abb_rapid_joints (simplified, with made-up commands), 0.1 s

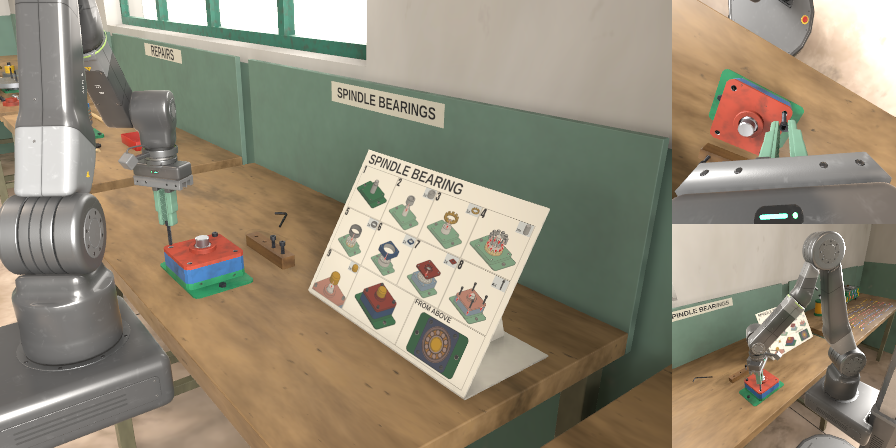R joints -56 27 110 0 43 -158, 315 264 120, -1 0 -100, -55 83 0, 12. Torso joints 536. Base. Camera -71 -929 576, 52 77 -37, 83 -56 -2
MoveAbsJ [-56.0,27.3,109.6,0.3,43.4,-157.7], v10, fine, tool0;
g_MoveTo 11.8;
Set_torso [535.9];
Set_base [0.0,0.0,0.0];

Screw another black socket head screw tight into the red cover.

MoveAbsJ [-56.1,28.8,110.5,0.1,40.6,-157.5], v80, fine, tool0;
g_MoveTo 0.0;
Set_base [0.0,-0.1,0.0];
